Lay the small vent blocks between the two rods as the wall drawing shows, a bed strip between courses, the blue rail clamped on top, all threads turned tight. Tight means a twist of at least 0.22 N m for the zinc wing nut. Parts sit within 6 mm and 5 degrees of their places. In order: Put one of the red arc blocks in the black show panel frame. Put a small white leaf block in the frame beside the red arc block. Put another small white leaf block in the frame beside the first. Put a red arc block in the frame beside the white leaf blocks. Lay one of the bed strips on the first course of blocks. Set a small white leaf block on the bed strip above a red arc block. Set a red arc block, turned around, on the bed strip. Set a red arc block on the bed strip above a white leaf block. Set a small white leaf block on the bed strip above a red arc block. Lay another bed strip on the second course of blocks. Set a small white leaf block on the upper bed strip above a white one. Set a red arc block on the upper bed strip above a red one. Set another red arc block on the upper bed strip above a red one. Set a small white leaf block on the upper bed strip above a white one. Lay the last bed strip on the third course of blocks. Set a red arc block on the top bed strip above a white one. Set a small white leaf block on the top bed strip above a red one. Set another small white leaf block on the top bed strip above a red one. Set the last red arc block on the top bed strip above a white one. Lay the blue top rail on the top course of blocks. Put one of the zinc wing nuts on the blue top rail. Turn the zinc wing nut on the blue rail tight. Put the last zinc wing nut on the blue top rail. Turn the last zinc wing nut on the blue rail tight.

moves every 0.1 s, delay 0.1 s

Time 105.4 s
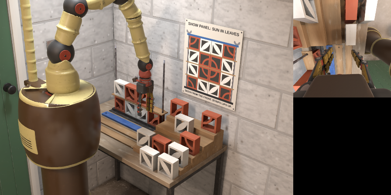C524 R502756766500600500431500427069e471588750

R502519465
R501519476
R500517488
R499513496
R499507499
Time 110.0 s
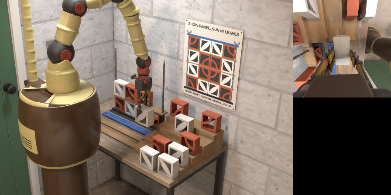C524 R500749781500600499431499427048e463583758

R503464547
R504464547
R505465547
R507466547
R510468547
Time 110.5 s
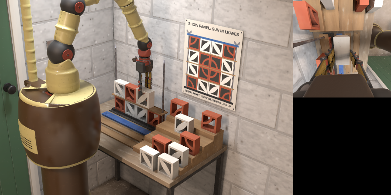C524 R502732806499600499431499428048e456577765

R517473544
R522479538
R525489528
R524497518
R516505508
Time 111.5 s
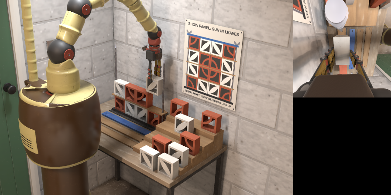C524 R515726828500600499431499427048e461585773

hold
hold
R501496498
R501496497
hold
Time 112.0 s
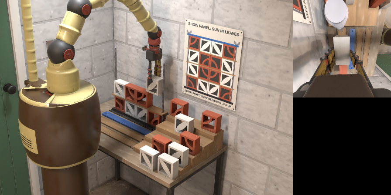C524 R516726828500600499431499427048e461585773

hold
hold
R502498496
R505499493
R506501492
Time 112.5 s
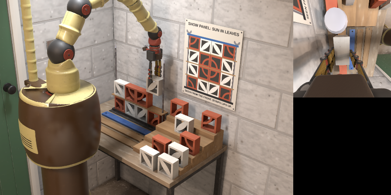C524 R517727827500600499431499427048e462585773

R505503494
R502505496
R500506498500500499500
R499507499
R499509499
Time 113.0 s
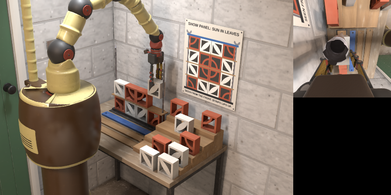C524 R518732826500600499431500427048e464588773

R500511498
R501512498
R501512498
R500511499
R499512498
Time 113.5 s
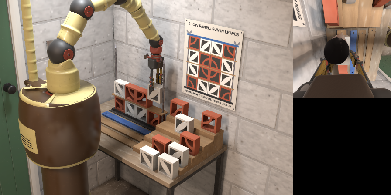C524 R518740826500600499431499427048e466593775

R499512499
R499512498
R500512498
R500512498
R500512499
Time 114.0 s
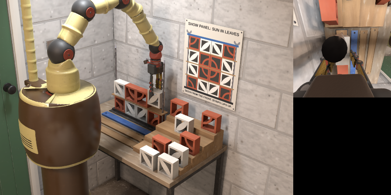C524 R518748826500600499431500427048e468599778

R500512499
R500510499
R499508498
R500504498
hold
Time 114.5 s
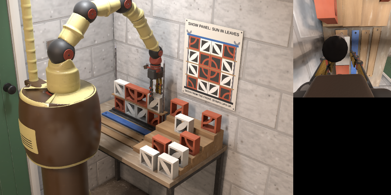C524 R518755826500600499431499427048e470603779

hold
R500496499
hold
hold
hold
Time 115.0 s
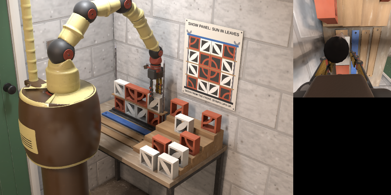C524 R518755826500600499431499427048e470603779

R499496498
hold
hold
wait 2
R500498499500500500517
hold
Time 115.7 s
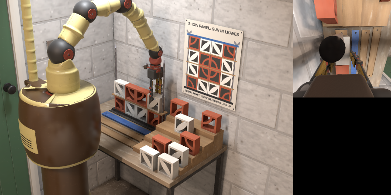C524 R518755825500600499431500427048e470603779

hold
hold
hold
hold
hold
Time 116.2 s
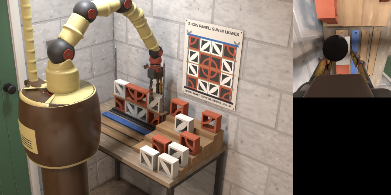C524 R518754826500600499431500427065e470603779

hold
R500495498
R500489498
R500481498
R498476498
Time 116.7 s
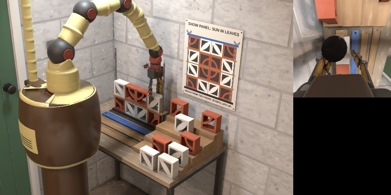C524 R518752826500600499431500427066e469600778

R490476494
R478479488
R465487483
R455495480
R450506478
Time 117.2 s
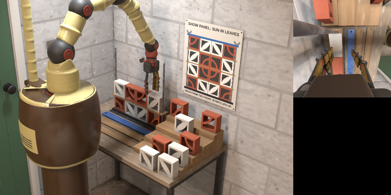C524 R507743821501600500431500427066e460589774

R451515480
R453523482
R456529483
R457531484
R457533485
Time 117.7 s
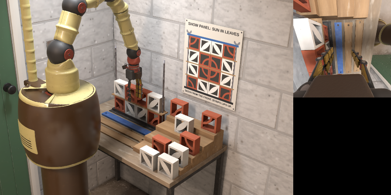C524 R482754812501600499431500427066e453591778

R458534485
R459534485
R461535486
R463535487
R469534489
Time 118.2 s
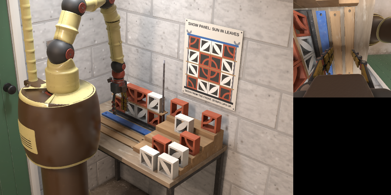C524 R461773805500600499431499427066e447603786

R476531491
R485525494
R493519496
R498511498
R499504498
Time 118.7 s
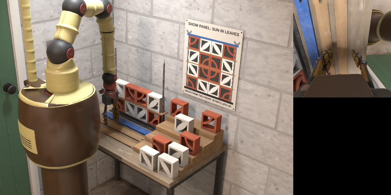C524 R452788802500600499431499427066e444615790

R500499499
hold
hold
R500504498
R500511498
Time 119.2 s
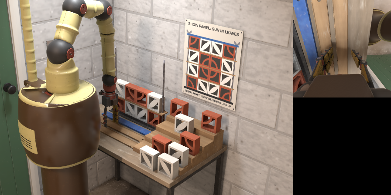C524 R452788802500600499431500427066e444616790

R500519499
R500524499
R499525499
R499521498
R500515499
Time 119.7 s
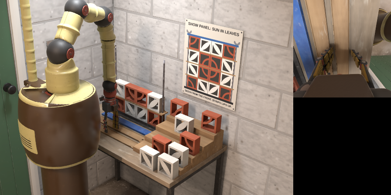C524 R452800802500600499431499427066e445628791

R500509498
R500504499
hold
hold
R500498499500500500480
